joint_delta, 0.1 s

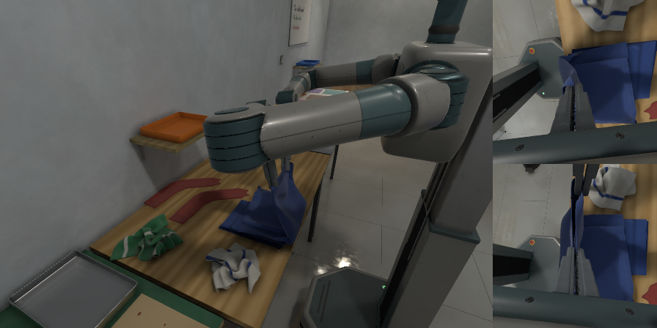R joints 79 24 -95 118 -94 60 6, 427 68 1005, -19 44 -88, 97 -3 -22, 4. L joints 85 48 -99 126 92 -79 -12, 427 199 1003, -20 -8 -98, 98 1 -20, 3. Torso joints 828. Base. Camera 193 889 1479, 38 -79 -48, -90 -43 -1

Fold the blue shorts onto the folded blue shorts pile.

R487497497456506494455498 L486490497459488507471497 B500500500
